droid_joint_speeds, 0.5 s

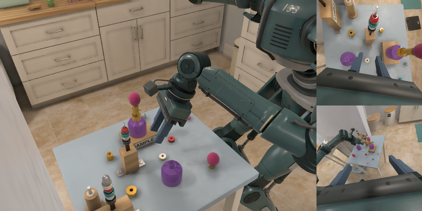R joints 73 56 -20 138 -83 85 38, 347 -134 357, 54 64 -55, 71 -69 -12, 110. L joints 66 48 -59 107 -124 91 53, 538 236 108, 45 4 -89, 6 -100 -1, 37. Torso joints 320. Base. Camera 606 738 590, -12 -78 -61, -99 17 -3

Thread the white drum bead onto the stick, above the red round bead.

[0.00, 0.00, 0.00, 0.00, 0.00, 0.00, 0.00, 0.00, -0.20, 0.04, -0.09, 0.15, -0.20, -0.11, 0.20, 0.66, 0.000, 0.000, 0.000, 0.000]
